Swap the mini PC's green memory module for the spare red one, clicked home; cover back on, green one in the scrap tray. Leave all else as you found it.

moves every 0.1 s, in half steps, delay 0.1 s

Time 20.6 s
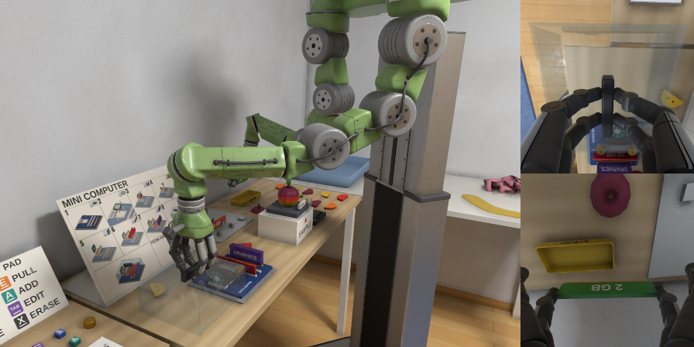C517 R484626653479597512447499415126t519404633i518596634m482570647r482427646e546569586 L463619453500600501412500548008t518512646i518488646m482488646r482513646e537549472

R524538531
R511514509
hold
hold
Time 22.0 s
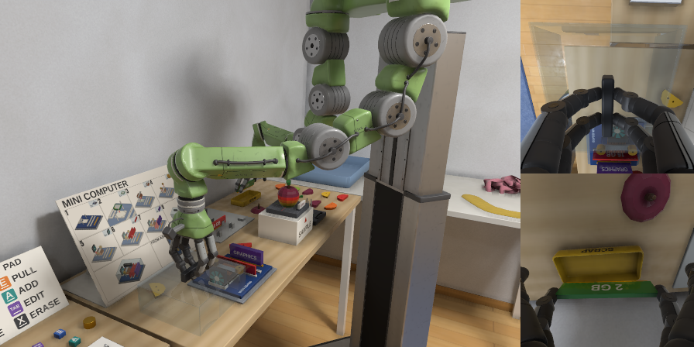C517 R489636662480597512448500414126t519404633i518596634m482570647r482427646e544570590 L463619452500600501412500548008t518512646i518488646m482488646r482513646e537549472

R499544512
R502522500
R502506498
hold
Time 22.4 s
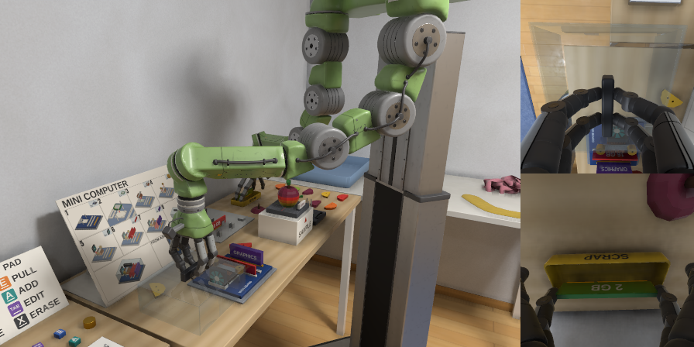C517 R488647666479597512451500413126t519404633i518596634m482570647r482427646e542570594 L463619453500600500412500548008t518512646i518488646m482488646r482513646e537549472

hold
Ri500506496m500460506r500539506
R502498500m500513495r500484492
Ri500505496m500516493r500479489
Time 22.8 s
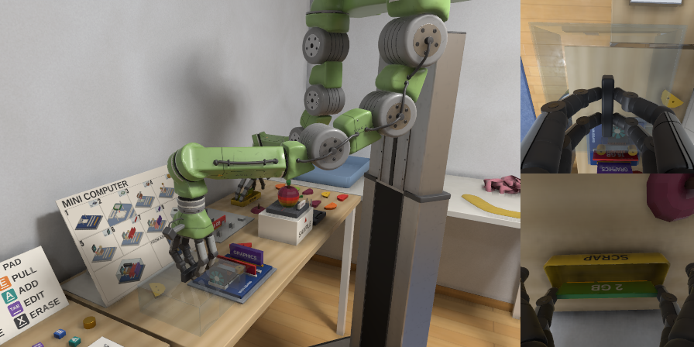C517 R488647666479597512451501413126t519404633i518598633m482570647r482427646e542570594 L463619452500600501412500548008t518512646i518488646m482488646r482513646e537549472

Rm500520490r500479488
Rt500499500m500514493r500488494
Rt500499499i500501499m500503499r500502502
Rt500498498i500501499m500496502r500508505
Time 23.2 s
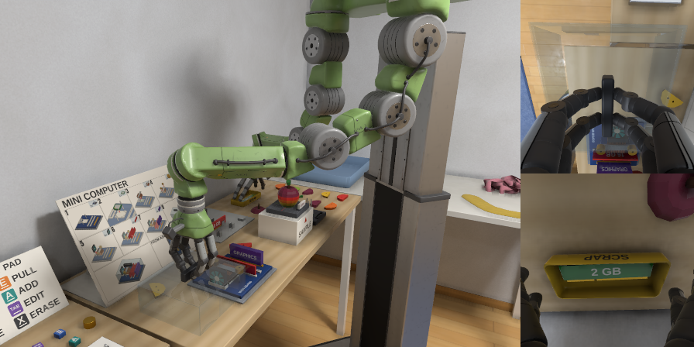C517 R488647666479597512451500413126t519404633i518602629m482589639r482407636e542570594 L463619453500600500412500548008t518512646i518488646m482488646r482513646e537549472

Rr500509505
Rm500497502r500505503
Rm500499501
hold
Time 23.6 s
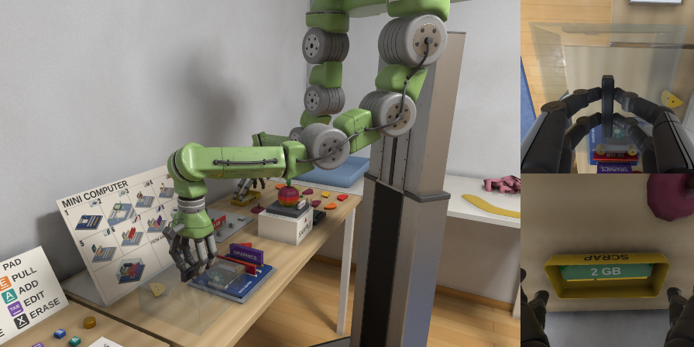C517 R488647666479597512451500413126t519402631i518603628m482586641r482415641e542570594 L463619453500600500412500548008t518512646i518488646m482488646r482513646e537549472

hold
R501466490t500512508i500496503m500501498r500499498
R501438478i500489506m500501497
R493438443498498498500i500487508
R485456407497498496500i500489507
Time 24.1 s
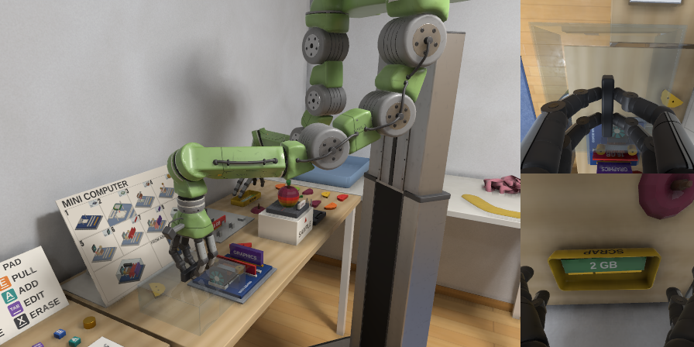C517 R488641664479597513450501413126t519410637i518599631m482585641r482415640e543570592 L463619453500600500412500548008t518512646i518488646m482488646r482513646e537549472

R479464391495498493500t500502501i500501499m500497501r500503501
R475466390495498491500t500507503i500497502m500490505r500510505
R473464392495498491500t499500500i500496503m500501500r500499500
R471464392493500493500t500498499r500496498
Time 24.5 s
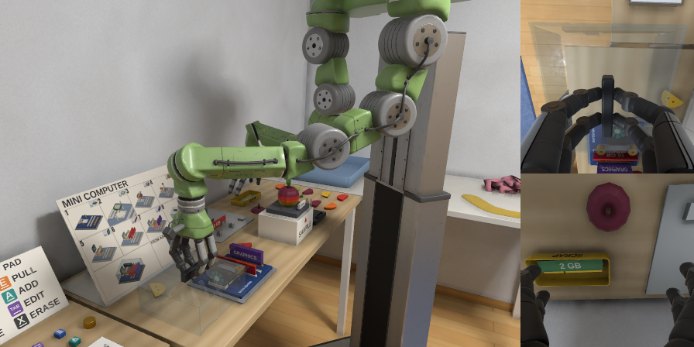C517 R483632644483598510452501413126t519416640i518591636m482582641r482418641e548570582 L463619452500600501412500548008t518512646i518488646m482488646r482513646e537549472

R471464394493500493500i500497502
R471464394493498491500
R469466391493498491500
R467466391495498493500
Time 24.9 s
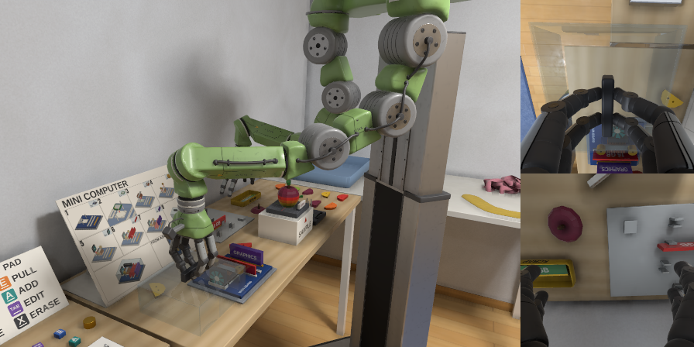C517 R477625622489599507452501412126t518414639i518586639m482586640r482414639e551569579 L463619453500600500412500548008t518512646i518488646m482488646r482513646e537549472

R467474391495498493500
R467482391493498493500
R465500391493498491500
R468522399493498491500
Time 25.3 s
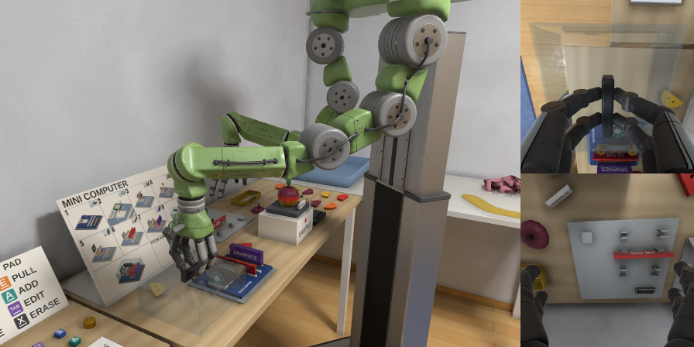C517 R470620599494600504453501412126t518414639i518586639m482586640r482414639e548568579 L463619452500600500412500548008t518512646i518488646m482488646r482513646e537549472

R479556427495498493500
R489578458495500495500
R498558484
R500522496
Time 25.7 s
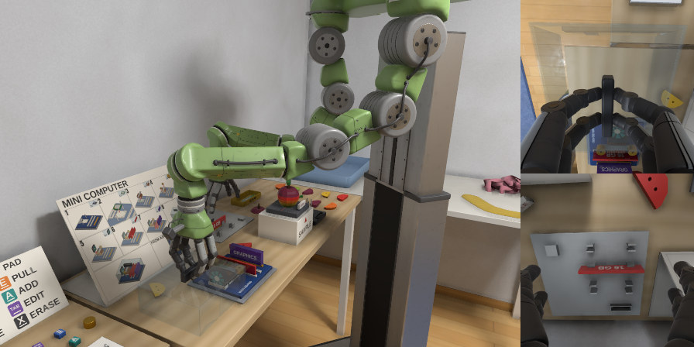C517 R465630584500600501453501412126t518414639i518586639m482586640r482414639e542569578 L463619452500600501412500548008t518512646i518488646m482488646r482513646e537549472

hold
hold
R498538502
R492572503
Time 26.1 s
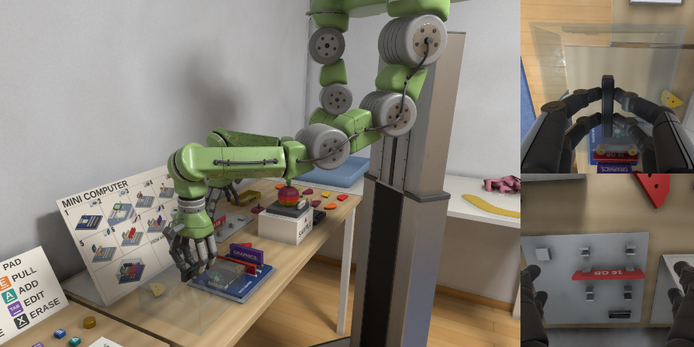C517 R465633583500600500453500412126t518414639i518586639m482586640r482414639e542570578 L463619453500600500412500548008t518512646i518488646m482488646r482513646e537549472

R494572501
R498550500500498502500
R502526500
hold
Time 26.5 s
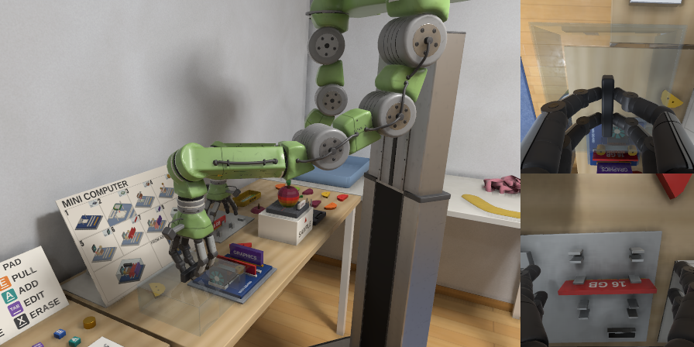C517 R463646583500600500454500411126t518414639i518586639m482586640r482414639e540571579 L463619452500600501412500548008t518512646i518488646m482488646r482513646e537549472

hold
hold
Rm500494505r500506505
Rm500483507r500518507
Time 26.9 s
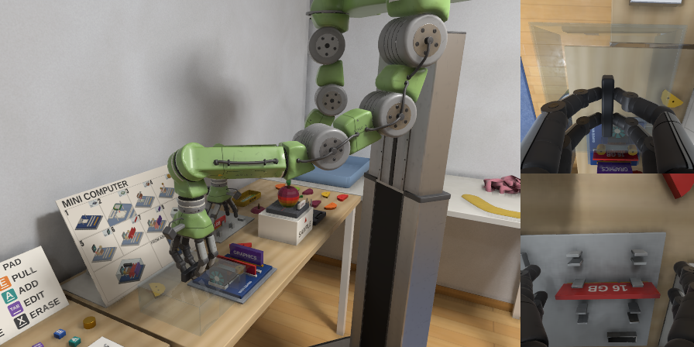C517 R464647583500600500454500411126t518414639i518586639m482586640r482414639e540571579 L463619452500600501412500548008t518512646i518488646m482488646r482513646e537549472

Rm500481507r500520508
Rm500487504
R502498500m500486503r500517504
Rm500481504r500521505
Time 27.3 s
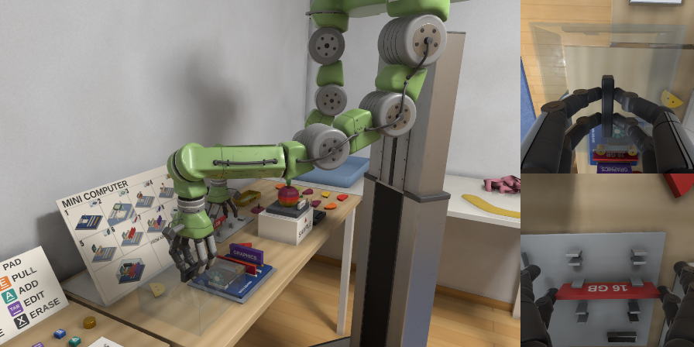C517 R463647583500600500454500411126t518414639i518586639m482573645r482427645e540571579 L463619452500600501412500548008t518512646i518488646m482488646r482513646e537549472

Rm500480505
Li500525487r500481492
Rm500480505
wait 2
R502466500
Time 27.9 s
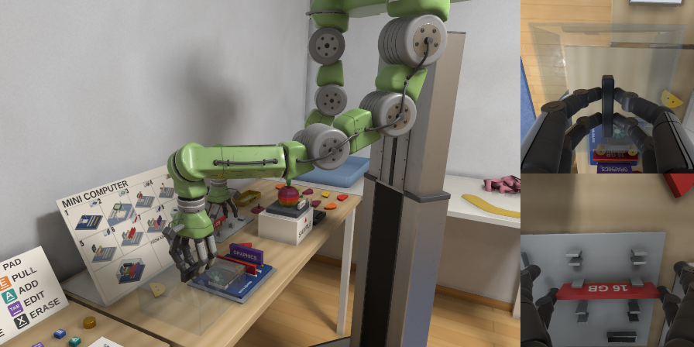C517 R463647583500600500454500411126t518414639i518586639m482573645r482428645e540571579 L463619452500600501412500548008t518512646i518488646m482489646r482513646e537549472

R502434500500496500500
R506428497500474500500
R511442493500452500500e506484499 Le496500500
R516454488500438500500
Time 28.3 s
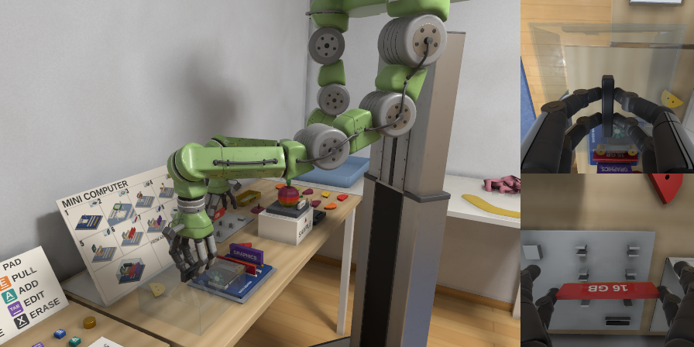C517 R464637583499600500461500408126t518414639i518586639m482573645r482428645e542570578 L463619452500600501412500548008t518512646i518488646m482489646r482513646e537549472

R518460484500434500500
R523466481500434498500
R523468479500436498500
R526474473500436498500
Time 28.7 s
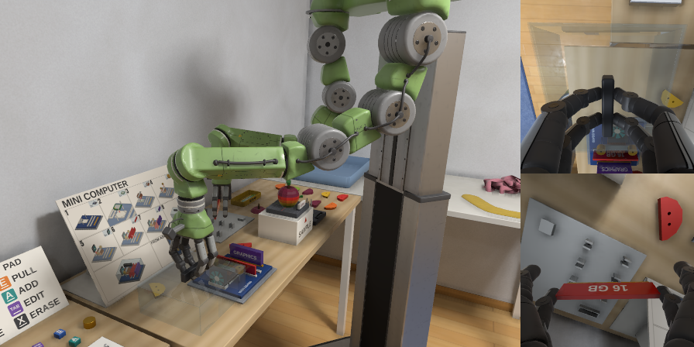C517 R467629580499600500506500400126t518414639i518586639m482573645r482428645e545568578 L463619452500600501412500548008t518512646i518488646m482489646r482513646e537549472

R526476471500436500500
R524478469500436500500
R524480469500436500500
R522482466500436500500
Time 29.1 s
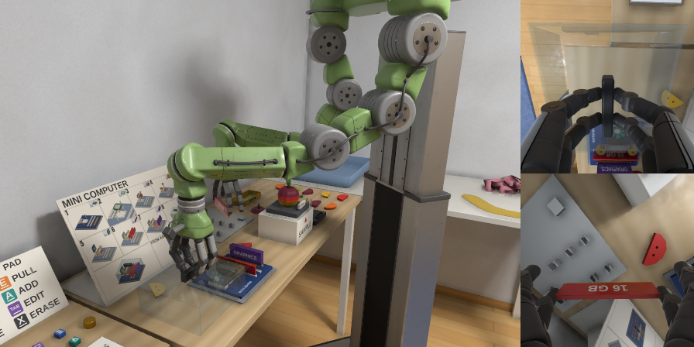C517 R472624574499600500550500413126t518414639i518586639m482573645r482428645e550566578 L463619452500600501412500548008t518512646i518488646m482489646r482513646e537549472

R523486464498436498500
R523488463498434498500
R521488462500434500500
R521490462500436500500
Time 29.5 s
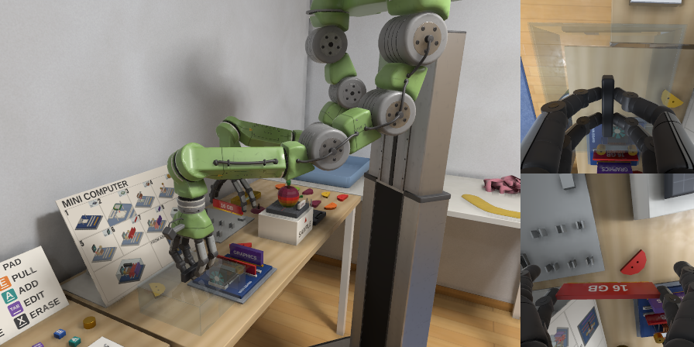C517 R476621567500600500584500446126t518414639i518586639m482572645r482428645e553564578 L463619452500600501412500548008t518512646i518488646m482489646r482513646e537549472

R519492462500436500500
R517494460498436500500
R517494460498436500500
R515496460500436500500
